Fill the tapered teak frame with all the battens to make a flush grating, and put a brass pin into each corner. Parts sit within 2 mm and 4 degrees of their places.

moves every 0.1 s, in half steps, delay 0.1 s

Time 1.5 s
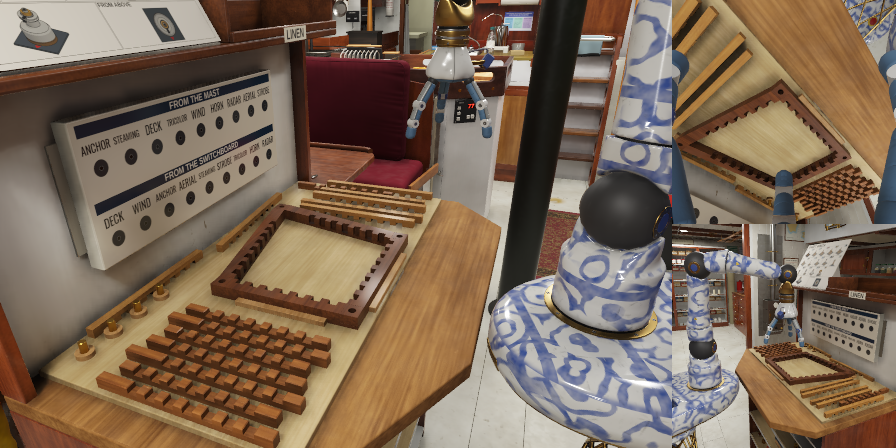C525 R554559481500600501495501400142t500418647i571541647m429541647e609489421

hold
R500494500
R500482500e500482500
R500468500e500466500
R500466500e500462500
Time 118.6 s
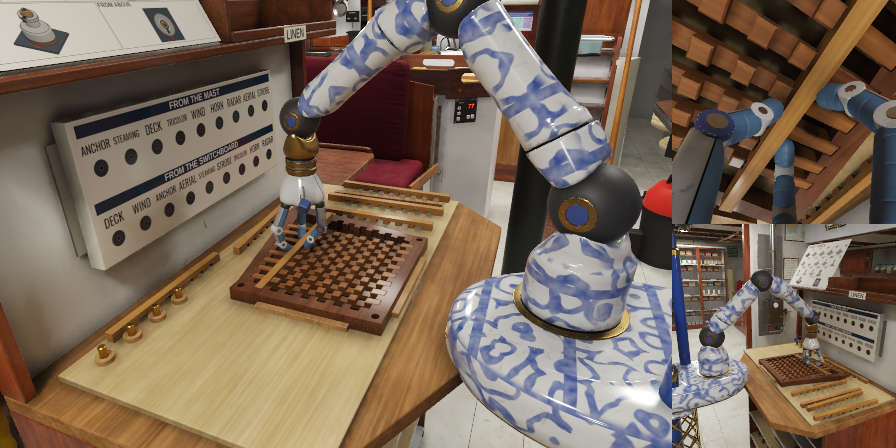C525 R482613464497600499408498539037t500490648i530518647m470518647e545503437

Rt500505497i495493501m505495499
R500500500498500501500t500507496i496493500
Rt500510494i498495497m503496499
hold
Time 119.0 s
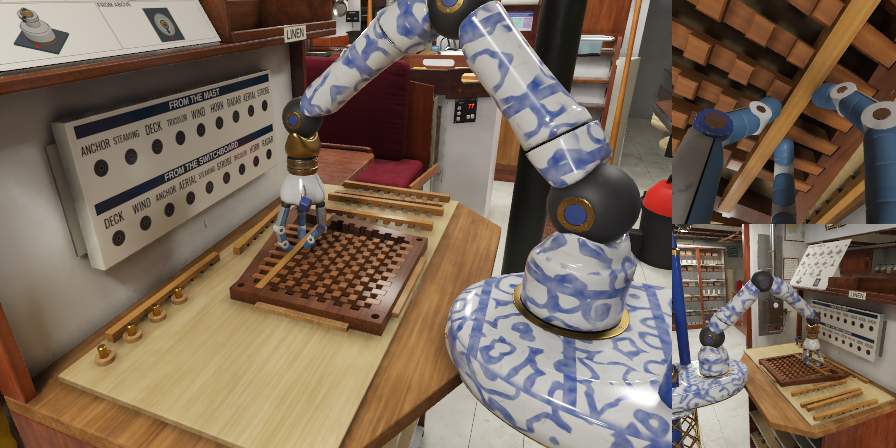C525 R482613464495600496408497539035t500489648i528516649m471516647e546504439

hold
Rt500503500i502501499m499500500
Rt500494500i503501500m497501500
Rt500489499i504502500m496502500
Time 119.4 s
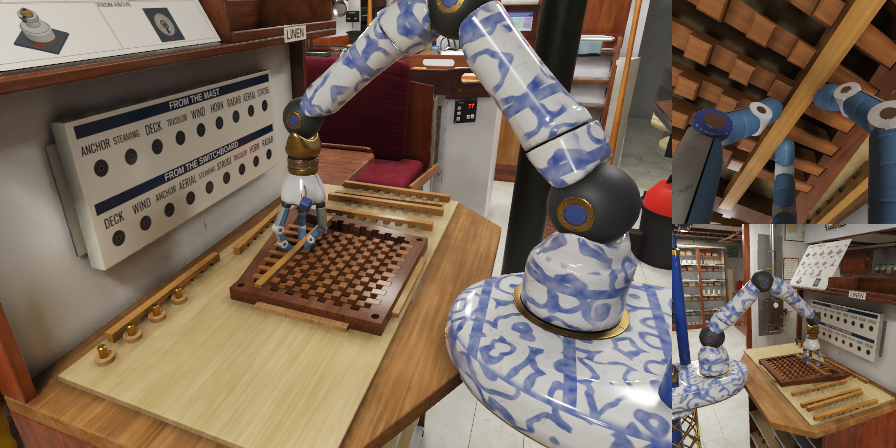C525 R482613464495600496408497539036t500490647i529518647m471517647e546504439

Rt500491498i504501500m495502500
Ri501500500m495502500
Rt500501500i499499500
Rt500504501i497498501m495501501
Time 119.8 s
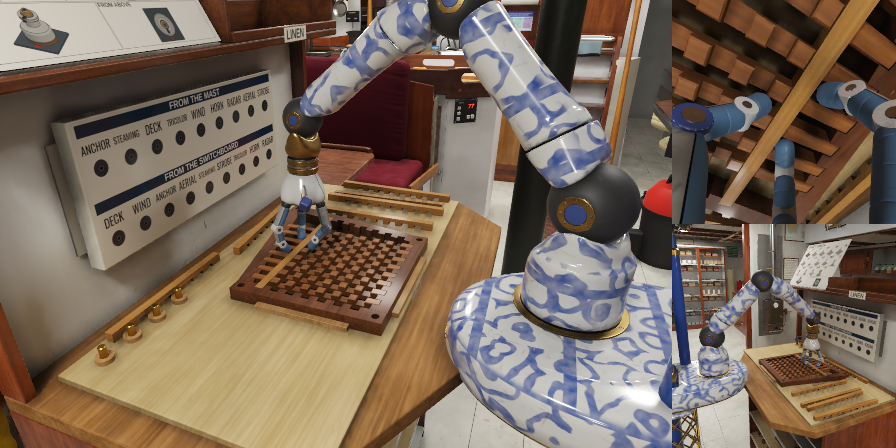C525 R482613464495600496408497539045t500480646i531518647m470518646e546504439

Rm496501502
R501500502i499500500m497500502
Rm497500503
Rm497499502
Rm497499501
Rm497499500
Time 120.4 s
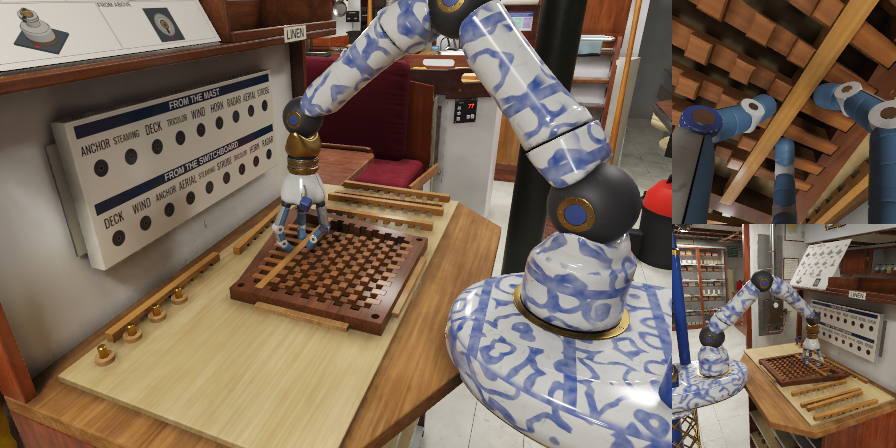C525 R482613464495600496408497539041t500484647i529518647m470518648e546504438

Rm497499498
R500500500m496499497
R498488501m496499497
R494476505500500500500m496500498
R478466524503498503500m498501500
R458466543505496506500i501500500m501501502
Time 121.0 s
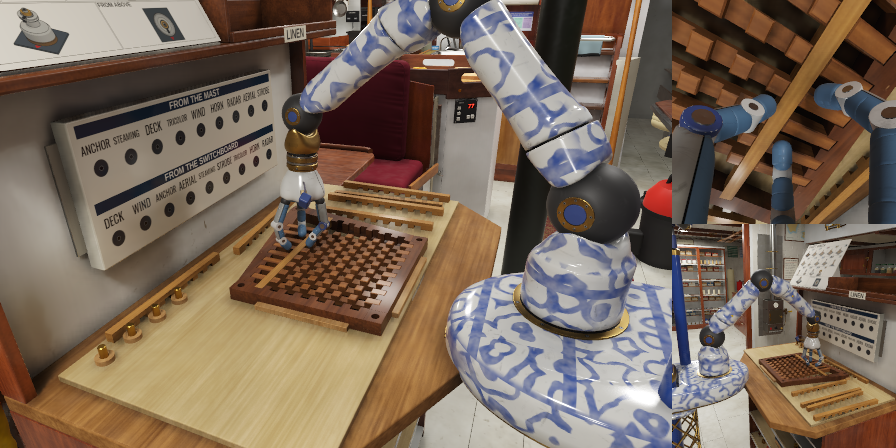C525 R482611465495600496408497539042t500484647i530518647m467517645e547503438

R443474559508496506500m502501502
R436482567509494508500
R433490570509494511500
R433498570509494511500
